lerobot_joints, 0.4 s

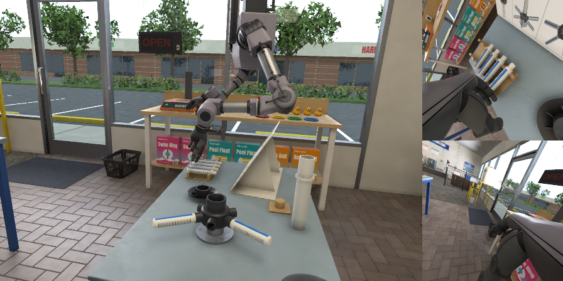R joints -51 58 106 -38 -39 133, 322 -526 214, 38 0 -93, 65 -71 27, 96, tips 15 -12 123, 26 105 124, 5 106 125, -16 106 122, -40 102 103. L joints -29 31 119 43 -69 -98, 286 355 123, 39 27 -88, 14 92 35, 34, tips 15 -23 124, 23 -71 125, 5 -71 125, -11 -40 66, -27 -38 60. Torso joints 601. Base. Camera 277 1491 497, -5 -97 -25, -100 5 4
{"right_j1.pos": -51.4, "right_j2.pos": 57.7, "right_j3.pos": 106.0, "right_j4.pos": -37.5, "right_j5.pos": -38.8, "right_j6.pos": 133.5, "right_grip.pos": 100, "right_thumb_x.pos": 15.0, "right_thumb_y.pos": -12.0, "right_thumb_z.pos": 123.1, "right_index_x.pos": 25.9, "right_index_y.pos": 105.4, "right_index_z.pos": 124.4, "right_middle_x.pos": 5.0, "right_middle_y.pos": 106.3, "right_middle_z.pos": 125.3, "right_ring_x.pos": -16.1, "right_ring_y.pos": 106.2, "right_ring_z.pos": 121.7, "right_little_x.pos": -39.7, "right_little_y.pos": 102.0, "right_little_z.pos": 103.2, "left_j1.pos": -28.7, "left_j2.pos": 30.7, "left_j3.pos": 118.8, "left_j4.pos": 43.5, "left_j5.pos": -69.3, "left_j6.pos": -98.1, "left_grip.pos": 35, "left_thumb_x.pos": 14.8, "left_thumb_y.pos": -22.6, "left_thumb_z.pos": 124.1, "left_index_x.pos": 22.7, "left_index_y.pos": -71.3, "left_index_z.pos": 125.2, "left_middle_x.pos": 5.0, "left_middle_y.pos": -71.4, "left_middle_z.pos": 125.3, "left_ring_x.pos": -11.3, "left_ring_y.pos": -40.2, "left_ring_z.pos": 65.6, "left_little_x.pos": -27.1, "left_little_y.pos": -37.8, "left_little_z.pos": 59.8, "t1.pos": 601.5, "forward.pos": 0.0, "left.pos": 0.0, "turn_left.pos": 0.0}

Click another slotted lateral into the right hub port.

{"right_j1.pos": -51.3, "right_j2.pos": 57.4, "right_j3.pos": 106.1, "right_j4.pos": -37.4, "right_j5.pos": -38.8, "right_j6.pos": 133.0, "right_grip.pos": 100, "right_thumb_x.pos": 15.0, "right_thumb_y.pos": -12.0, "right_thumb_z.pos": 123.1, "right_index_x.pos": 25.9, "right_index_y.pos": 105.4, "right_index_z.pos": 124.4, "right_middle_x.pos": 5.0, "right_middle_y.pos": 106.3, "right_middle_z.pos": 125.3, "right_ring_x.pos": -16.1, "right_ring_y.pos": 106.2, "right_ring_z.pos": 121.8, "right_little_x.pos": -39.7, "right_little_y.pos": 102.0, "right_little_z.pos": 103.2, "left_j1.pos": -28.9, "left_j2.pos": 30.9, "left_j3.pos": 118.8, "left_j4.pos": 43.5, "left_j5.pos": -69.1, "left_j6.pos": -98.0, "left_grip.pos": 35, "left_thumb_x.pos": 14.7, "left_thumb_y.pos": -22.7, "left_thumb_z.pos": 124.1, "left_index_x.pos": 22.2, "left_index_y.pos": -70.7, "left_index_z.pos": 125.1, "left_middle_x.pos": 5.0, "left_middle_y.pos": -71.3, "left_middle_z.pos": 125.2, "left_ring_x.pos": -11.5, "left_ring_y.pos": -40.2, "left_ring_z.pos": 65.7, "left_little_x.pos": -27.1, "left_little_y.pos": -37.8, "left_little_z.pos": 59.9, "t1.pos": 601.5, "forward.pos": 12.0, "left.pos": -86.5, "turn_left.pos": -2.8}
